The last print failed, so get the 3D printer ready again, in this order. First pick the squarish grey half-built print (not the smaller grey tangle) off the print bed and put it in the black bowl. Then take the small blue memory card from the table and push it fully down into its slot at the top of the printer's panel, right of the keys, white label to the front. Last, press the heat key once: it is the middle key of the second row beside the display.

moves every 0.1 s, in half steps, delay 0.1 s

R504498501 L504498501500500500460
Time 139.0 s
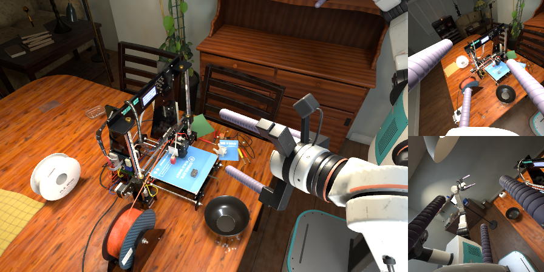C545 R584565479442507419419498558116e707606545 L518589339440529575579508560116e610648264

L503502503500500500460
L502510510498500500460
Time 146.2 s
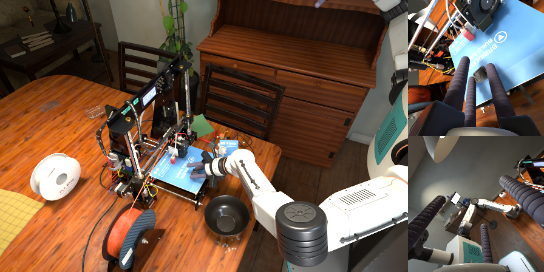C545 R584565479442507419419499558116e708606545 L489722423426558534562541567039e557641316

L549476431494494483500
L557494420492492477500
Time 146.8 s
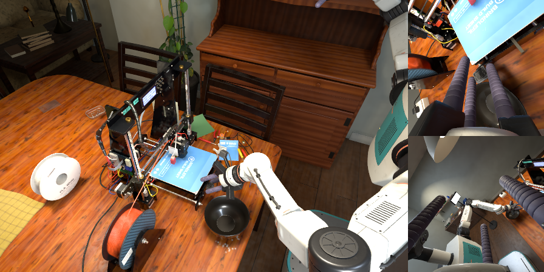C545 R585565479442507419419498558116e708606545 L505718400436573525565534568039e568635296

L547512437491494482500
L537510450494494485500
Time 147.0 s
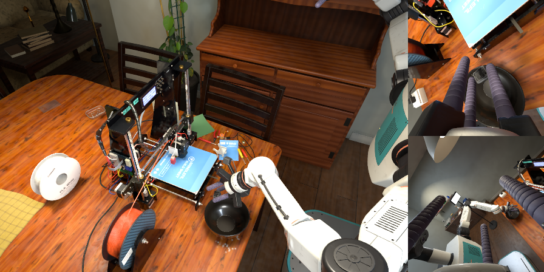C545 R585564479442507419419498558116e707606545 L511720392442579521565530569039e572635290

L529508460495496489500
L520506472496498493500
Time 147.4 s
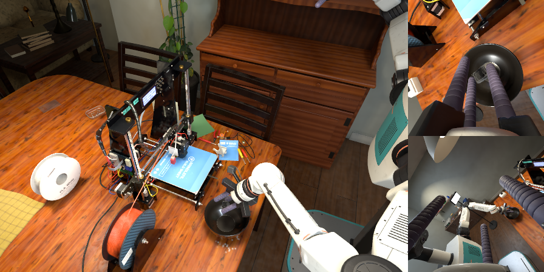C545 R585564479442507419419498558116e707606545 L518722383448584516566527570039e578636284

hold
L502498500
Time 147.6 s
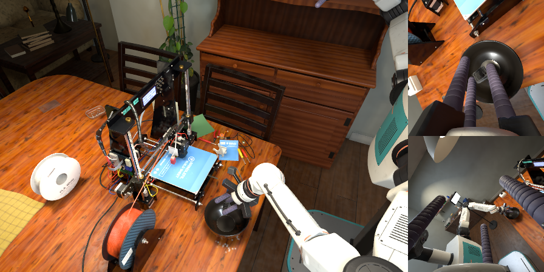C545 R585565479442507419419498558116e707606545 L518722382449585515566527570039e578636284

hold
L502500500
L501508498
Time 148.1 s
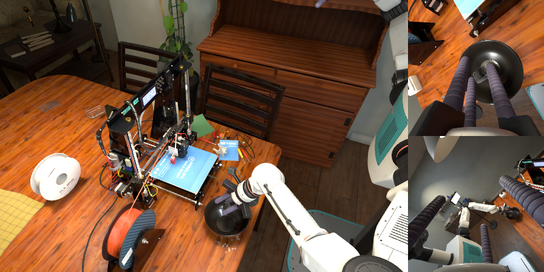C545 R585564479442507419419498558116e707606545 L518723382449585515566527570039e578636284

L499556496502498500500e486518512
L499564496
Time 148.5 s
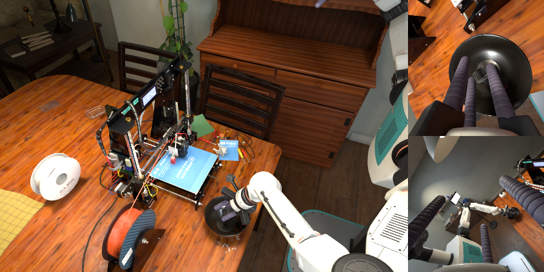C545 R585565479442507419419498558116e707606545 L518735382450585515566526571039e576639286

L504546499
L502532500
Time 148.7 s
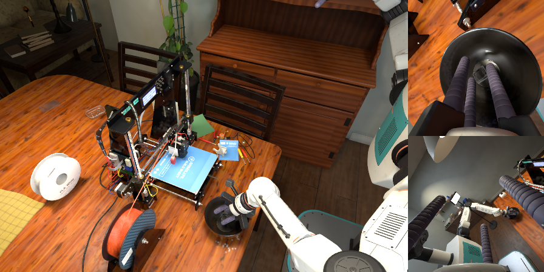C545 R585565479442507419419498558116e707606545 L518741381449585515565526571039e574640288

L502518500
hold
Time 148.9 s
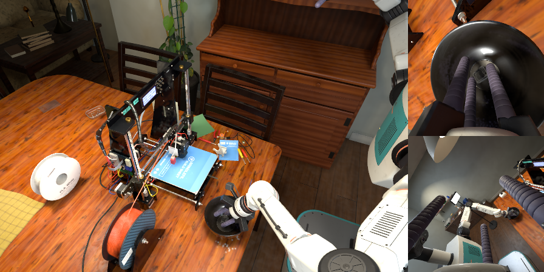C545 R585565479442507419419498558116e707606545 L518745381449585515565526571039e573641290

L501500498
hold
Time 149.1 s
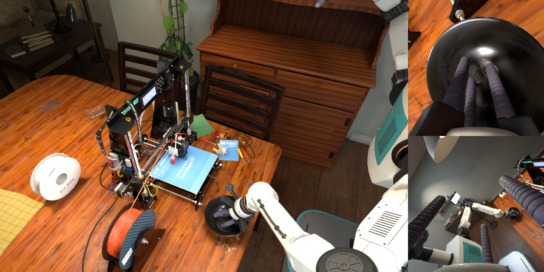C545 R585565479442507419419498558116e707606545 L518746381449585515566526571039e572642290

hold
L502498500500500500510
L502498500500500500509
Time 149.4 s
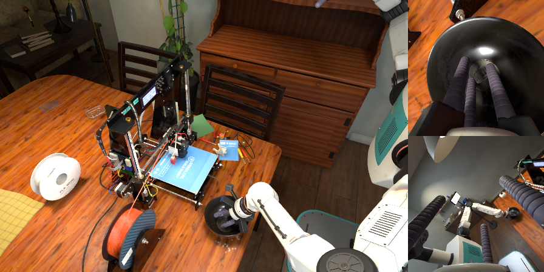C545 R585565479442507419419498558116e707606545 L518746381449585516566526571039e572642290

hold
hold
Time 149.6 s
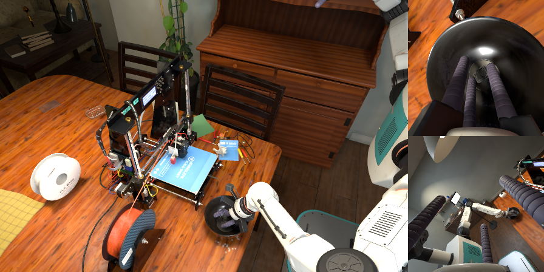C545 R585565479442507419419498558116e707606545 L518746381449585516566526571049e572642290

hold
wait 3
L502488500
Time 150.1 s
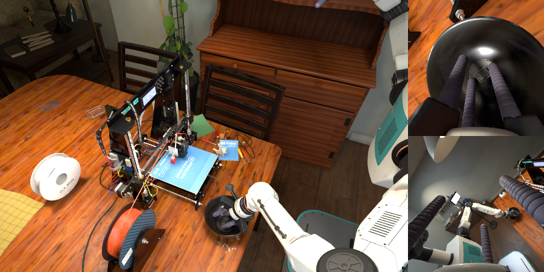C545 R585565479442507419419498558116e707606545 L518746381449585516566526571048e572642290

L502478501
L504460501
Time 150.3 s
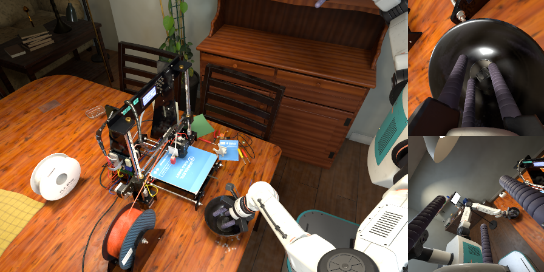C545 R585565479442507419419498558116e707606545 L518745381449585516565526571048e573641290

L505442503
L508420506
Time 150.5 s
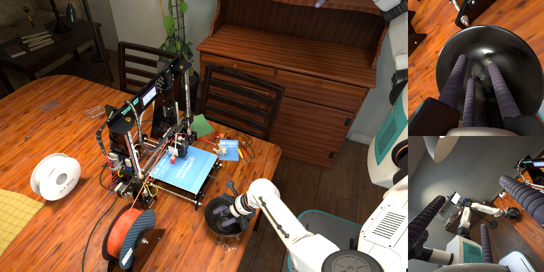C545 R585565479442507419419498558116e707606545 L518740382449585516566526571048e574640289

L513410513
L526416533501502506500
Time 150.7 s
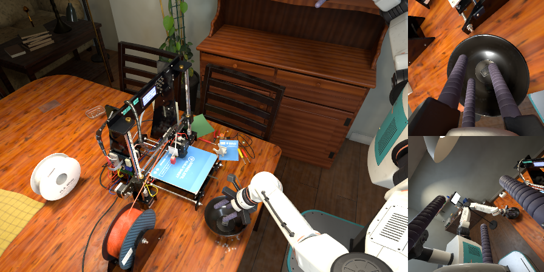C545 R585565479442507419419498558116e707606545 L519731383449585516566526571048e576638286

L542432554503504512500
L555460573504506516500e464490540
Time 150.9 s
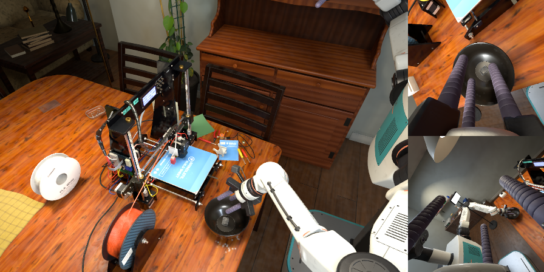C545 R585564479442507419419498558116e707606545 L522722387447583517566527570048e577636286

L561486582506506517500e449498562
L567506581506506517500
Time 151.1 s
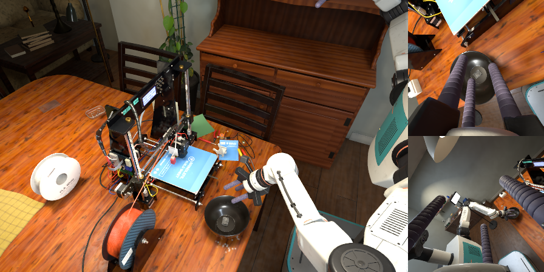C545 R585565479442507419419498558116e707606545 L529719396443579520566530569048e573634289

L572514575507508519500
L576524566507508519500
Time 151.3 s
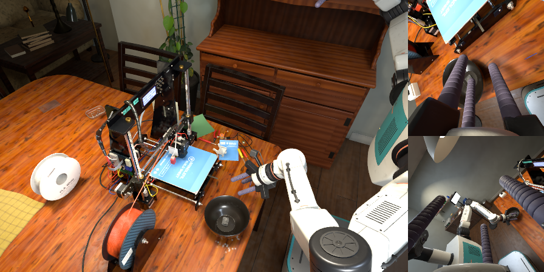C545 R585565479442507419419498558116e707606545 L536720404438575523565533568048e567634297

L576532558508506517500
L573536548506506515500
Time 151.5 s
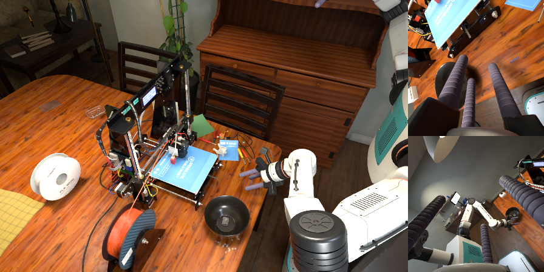C545 R585565479442507419419498558116e707606545 L544723411434570526564536568048e561635308

L567538539506506515500
Re496500501 L553536532505504513500e474542589
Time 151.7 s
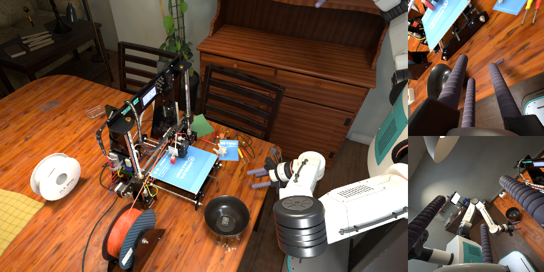C545 R585565479442507419419498558116e707606545 L552727417430565529564538567048e555639319

L539532526504504509500
L523528519502504508500
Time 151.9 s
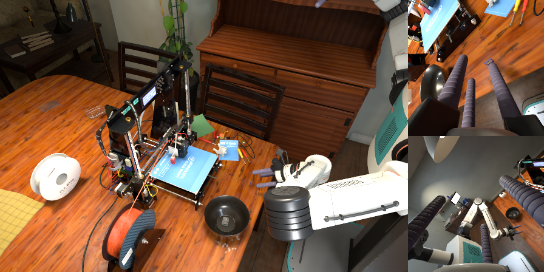C545 R585565480442507419419499558116e707606545 L557731420428562532563539567048e552643330

L508524515501502506500
L500516508
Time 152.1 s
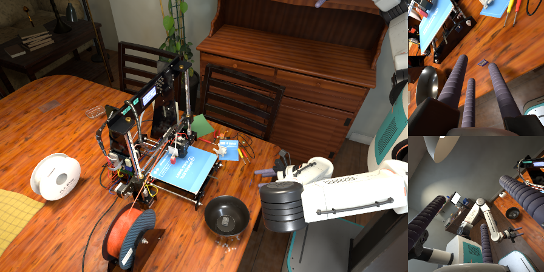C545 R585565480442507419419499558116e707606545 L559734422427560533563541566048e551646336

L495510503
L496504501
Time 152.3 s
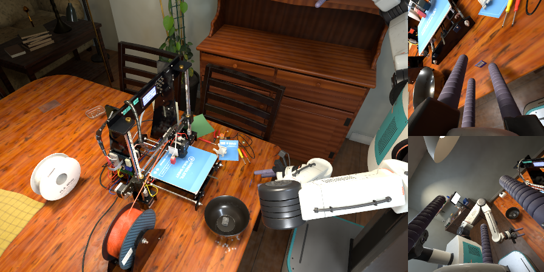C545 R585565480442507419419499558116e707606545 L558736423426559533563541566048e551648338

hold
hold
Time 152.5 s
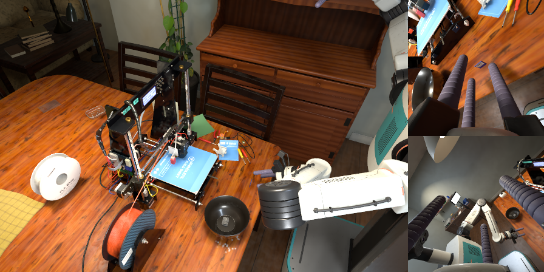C545 R585565479442507419419498558116e707606545 L558737424426559533563541566048e551648338

hold
L496504501500502500492
L490508502
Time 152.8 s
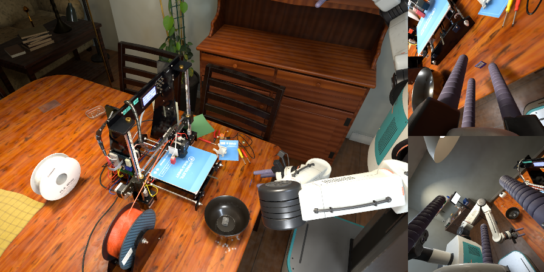C545 R585565480442507419419498558116e707606545 L558736424426559533563541566048e551648338

L484514504502502501500
L479518505502504501500
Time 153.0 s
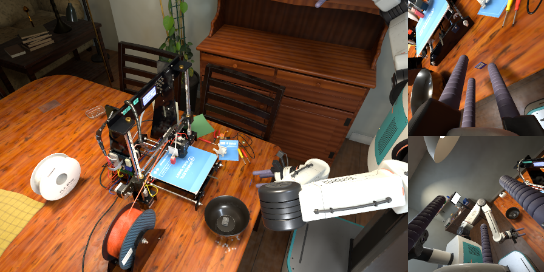C545 R585565480442507419419498558116e707606545 L557738424427559534563541566040e551649338

L479518507
L481516507
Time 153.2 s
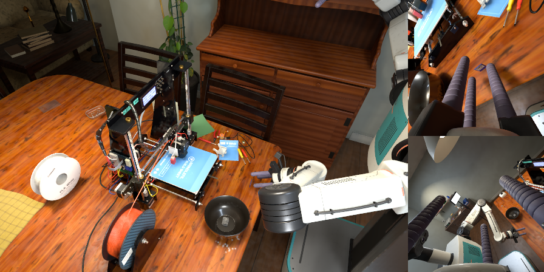C545 R585565480442507419419498558116e707606545 L554740425427558535564541565040e551650337

L483514506
L485512506
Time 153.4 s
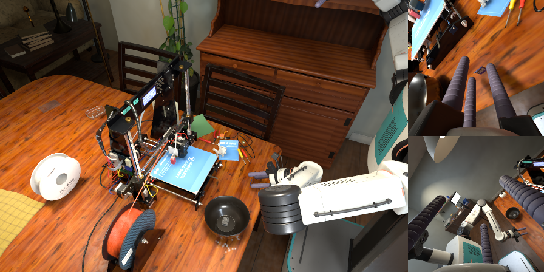C545 R585565479442507419419498558116e707606545 L552742426427558535564541565040e551651337

L490508502
L496504501500500500478
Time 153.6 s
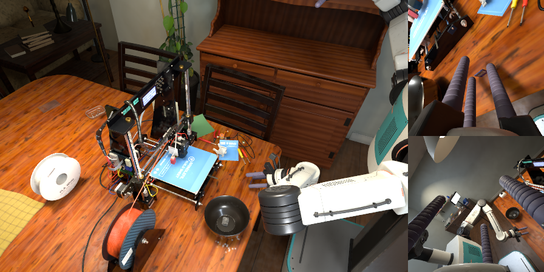C545 R585565480442507419419498558116e707606545 L550743427427558535564541565040e551652337

L498500500
L498498499
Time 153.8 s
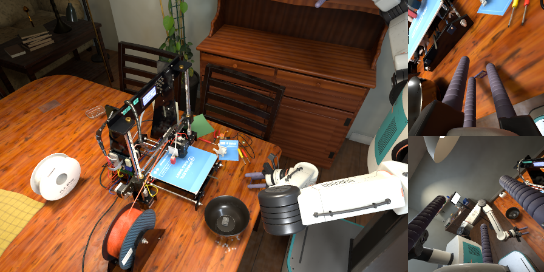C545 R585565479442507419419498558116e707606545 L550744427427558535564541565040e551652337

L498498499
hold
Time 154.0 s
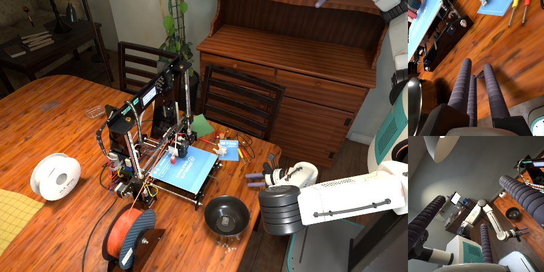C545 R585565479442507419419498558116e707606545 L549744427427558535564541565029e551652337

hold
hold
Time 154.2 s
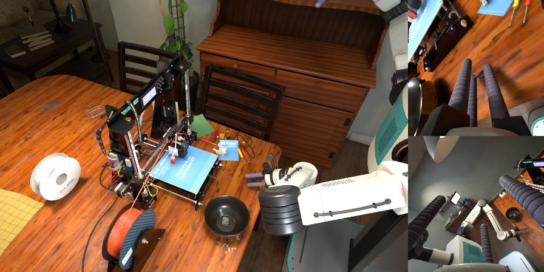C545 R585565479442507419419498558116e707606545 L549744427427558535564541565028e551652337

L501490498
L501476498
